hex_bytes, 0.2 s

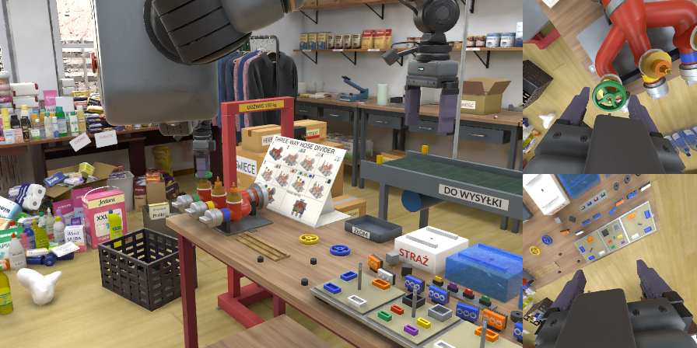R 333 154 966, 0 100 0, 34 0 -94, 94. L -219 437 1712, 0 100 1, -8 1 -100, 71. Base. Camera 606, 0 25 97, 100 2 0

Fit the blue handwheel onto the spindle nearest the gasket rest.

8008008008008008000008D682D6BB8008008003DB800800800
